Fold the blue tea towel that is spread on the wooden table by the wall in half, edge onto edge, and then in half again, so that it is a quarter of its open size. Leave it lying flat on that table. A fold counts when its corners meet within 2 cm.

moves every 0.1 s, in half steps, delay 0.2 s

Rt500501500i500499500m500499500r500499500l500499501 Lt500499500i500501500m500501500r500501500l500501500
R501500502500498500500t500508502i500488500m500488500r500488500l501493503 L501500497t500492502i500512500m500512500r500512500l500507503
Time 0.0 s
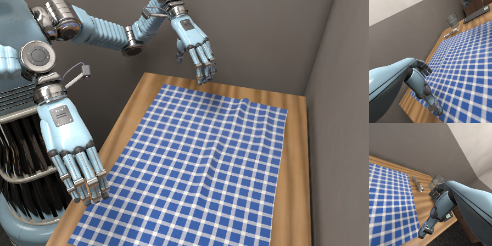C542 R448641366500600500552500415108t516523626i525655627m507655627r489656622l472656603e358582373 L504653481500600500448500585108t516477626i525345627m506345627r489344622l472344603e449664542

R502502506497494499500t500510502i500488500l500491503 L506500492500502500500t500490502i500512500l500511503
R503506514496486499500t500510500i500488500m500488500r500488500l500489501 L511502482499506498500t500490500i500512500m500512500r500512500l500514501
R505510520496480499500t500511499i500488500m500488500r500488500l500489499 L516504473501508497500t500489499i500512500m500512500r500512500l500512500
R508510525495474497500t500511499i500488500m500488500r500488500l500489499 L520504466501510497500t500489499i500512500m500512500r500512500l500511499
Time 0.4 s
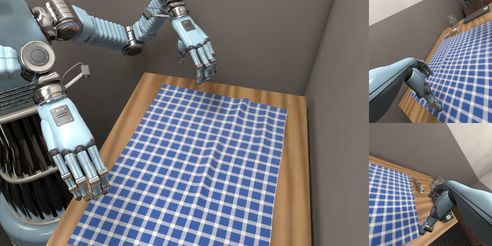C542 R449642368500600498557498418094t516532628i525643627m506643627r489643622l472645607e357582372 L505653479500600500450500586094t516468628i525357627m506357627r489357622l472357607e451663541

R510512528493470498500t500509499i500488500m500488500r500488500l500489500 L524506458501512497500t500491499i500512500m500512500r500512500l500511500
R509514533492466496500t500507499i500488500m500488500r500488500l500488500 L527506455501512497500t500493499i500512500m500512500r500512500l500512500
R509516533492466496500t500509500i500488500m500488500r500488500l500488500 L527506455501512496500t500491500i500512500m500512500r500512500l500511500
R509516533494466496500t500512500i500495500m500495500r500495500l500495500 L527506455501512496500t500488500i500505500m500505500r500505500l500505500
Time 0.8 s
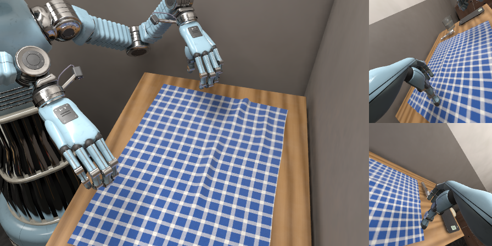C542 R452645375504600493576492435065t516543628i525625627m506625627r489626622l473628606e354584370 L511655469502600501458500591065t516457628i525375627m506375627r489374622l472374606e457661537

R509514533494466496500t500512500i500495500m500495500r500495500l500495500 L529508454499512496500t500488500i500505500m500505500r500505500l500503500
R508516531494466496500t500508500i500499500m500499500 L527508455499512496500t500492500i500501500m500501500
R509516533496466495500t500502500i500495500m500496500r500497500 L527506455501510496500t500498500i500505500m500504500r500503500
R508516531496466495500t500505500i500498500 L527508455501510496500t500495500i500502500
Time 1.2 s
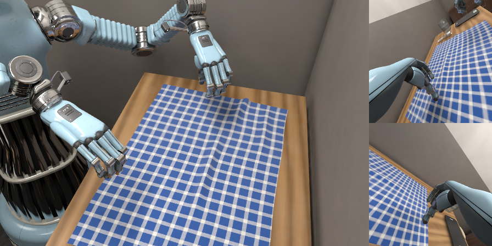C542 R454648381508599489589488455047t516556628i525619627m506620627r489620622l473622606e351588368 L517656460504600501466500594047t516444628i525381627m506380627r489380622l472379606e463658532

R508516531496466495500t500502500m500499500 L527508455501512496500t500498500m500501500
R507516533498466494500t500508500i500496500m500498500 L527508455501512496500t500492500i500504500m500502500
R509516533499466496500t500502499i500501500m500499500 L526508453499510496500t500499500i500501500m500501500
R508516531499466496500t500502500i500498500m500498500 L526510453498510494500t500496500i500503500m500502500
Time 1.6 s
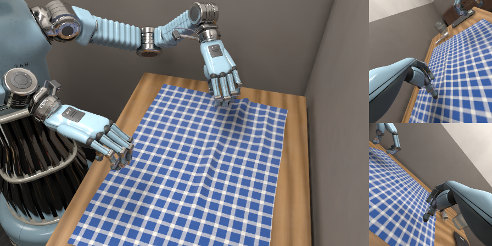C542 R456652389515598490597483483038t516561628i525615627m506617627r489619622l473621606e348592366 L524659448507600502476500597038t516439628i525385627m506383627r489381622l472379606e469655525

R508516531499466496500t500499500i500502500m500501500 L527510455498510494500t500501499i500498500m500499500
R507518532499466498500m500501500 L525510456500510494500
R507518532500464500500 L524510454500510494500
R507518532500464500500 L526510453500508494500
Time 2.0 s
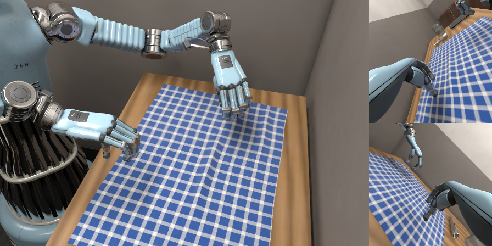C542 R458656396519598492598482507039t516561628i525617627m506617627r489619622l473621606e348595365 L530661439510600501483500598039t516439627i525384627m506383627r489381622l472379606e474653517

R508518531501466502500 L525512456498508494500t500501500
R509518533501466502500 L523512456498508494500
R507516533499466503500 L524512454498508494500
R507518532499466504500 L523512454500506494500
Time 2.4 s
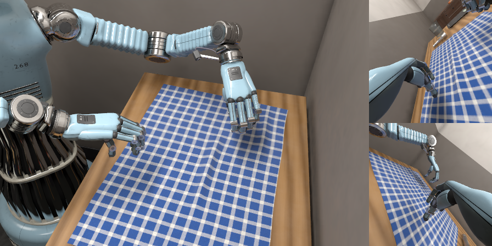C542 R460661404519598498592483536039t516561628i525617627m506617627r489619622l473621606e354589368 L536664428514599500490501599039t516439627i525383627m506383627r489381622l472379606e478651508

R507518532499466504500 L521514457500506494500
R507518533497466505500 L523514456497506492500
R505518534497466505500 L523514454497506492500
R505520534497466505500 L521514457498506494500
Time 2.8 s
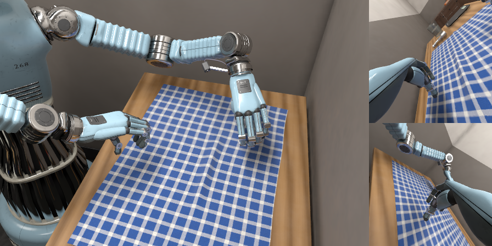C542 R462665410516599501581486557039t516561628i525617627m506617627r489619622l473621606e366581377 L541667419518598500495501600039t516439627i525383627m506383627r489381622l472379606e480649499

R505520532496466506500 L521514457500506494500
R505520534496468506500 L521514457499506492500
R505520534494468506500 L521514457497504492500
R505520532494468506500 L519514458497504492500
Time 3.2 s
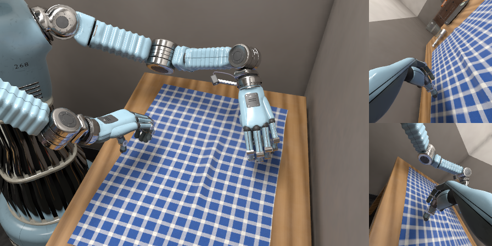C542 R463669418512599502564491576039t516561628i525617627m506617627r489619622l473621606e378582385 L547670409522597498500502600039t516439627i525383627m506383627r489381622l472379606e482647488

R505518532494468506500 L520512459497504492500
R503518528496472506500 L518512464500504494500
R504514524497478503500 L515510470500502494500
R501510516496484501500 L509506478499502496500
